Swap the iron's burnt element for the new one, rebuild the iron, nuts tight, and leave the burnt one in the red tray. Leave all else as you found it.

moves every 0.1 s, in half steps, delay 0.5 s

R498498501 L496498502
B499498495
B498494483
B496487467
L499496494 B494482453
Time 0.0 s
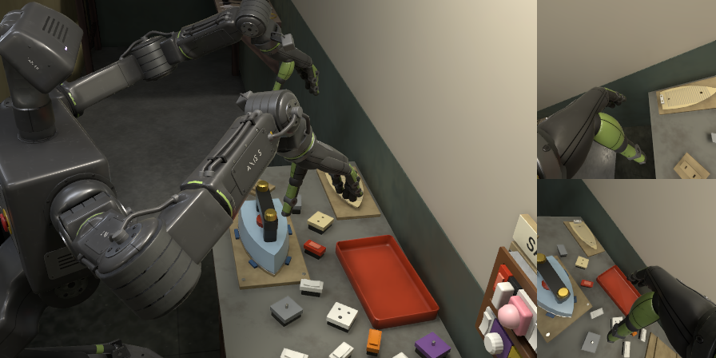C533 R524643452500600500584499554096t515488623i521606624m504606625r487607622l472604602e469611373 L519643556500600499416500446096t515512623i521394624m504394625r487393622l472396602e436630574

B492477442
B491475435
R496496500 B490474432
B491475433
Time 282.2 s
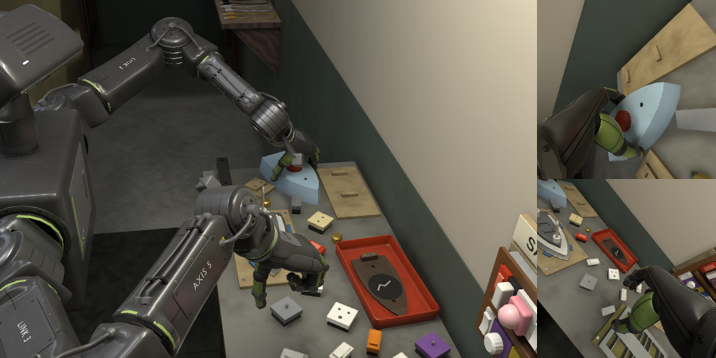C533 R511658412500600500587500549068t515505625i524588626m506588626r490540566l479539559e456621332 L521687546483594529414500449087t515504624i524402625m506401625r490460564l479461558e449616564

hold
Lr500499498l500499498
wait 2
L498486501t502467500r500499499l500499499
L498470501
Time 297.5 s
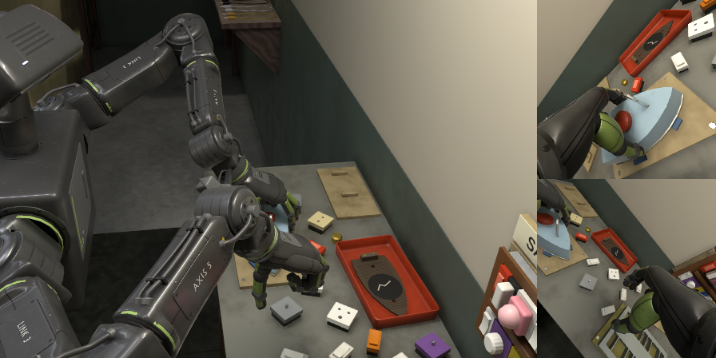C533 R511658412500600500587500549068t515505625i524588626m506588626r490540566l479539559e456621332 L504682485501599511401503485086t515504624i523404625m506402625r490457556l478458551e460609547

L498502501
L498502501
hold
L498500501
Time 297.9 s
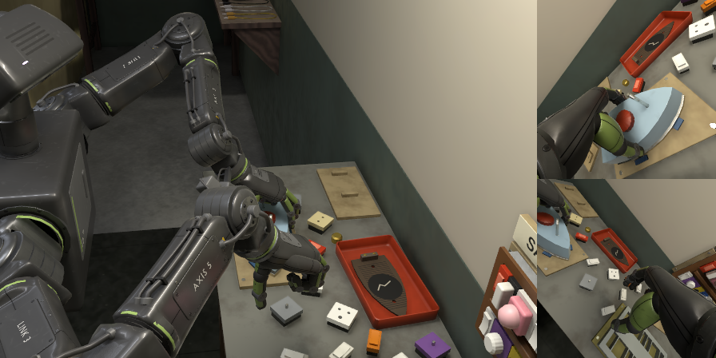C533 R511658412500600500587500549068t515505625i524588626m506588626r490540566l479539559e456621332 L504681486502599511401503485086t515504624i523404625m506402625r490457556l478458551e459609548

hold
hold
Lt500484501i500509501m500507500
Lt500501500i500501500m500501500
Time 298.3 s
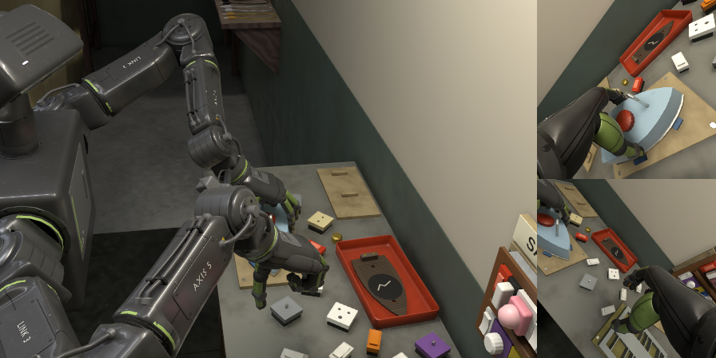C533 R511658412500600500587500549068t515505625i524588626m506588626r490540566l479539559e456621332 L504682485502599511401503485086t515504624i523404625m506402625r490457556l478458551e460609548

L496496502t500502500i500498500m500498500
L496494502t500503500i500496500m500496500
L499486503t500506499i500493500m500492500r500501502l500501501
L499476503i500493499r500500504l501502505
L498462501t500503499r500501504l500501503e487476501
L498454501l501502505e483472501
L498460501r500503504l500500503
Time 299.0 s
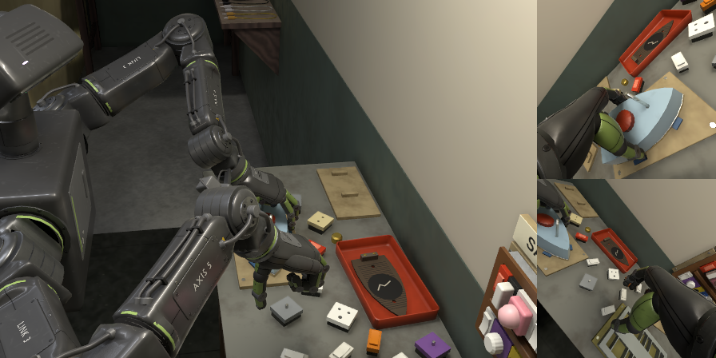C533 R511658412500600500587500549068t515505625i524588626m506588626r490540566l479539559e456621332 L504682485502599511401503485092t515508624i524401625m506400625r490457556l478458551e460609548

L496472502r500502504
L498484501r500501504l500500502
hold
Lr500500502
